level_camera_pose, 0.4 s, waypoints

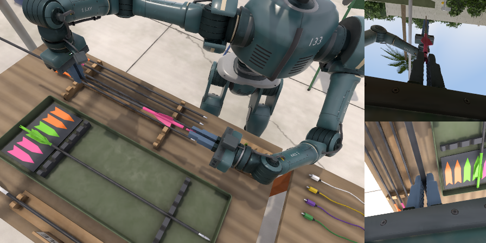R -277 498 426, 1 100 0, -46 0 -89, 7. L 76 492 246, -89 0 46, -46 -13 -88, 7. Base. Camera 1517, 8 87 49, 100 -9 0
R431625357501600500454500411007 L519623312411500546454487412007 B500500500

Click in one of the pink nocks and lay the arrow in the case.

R431625357501600500454500411000 L517623312411500546455476414000
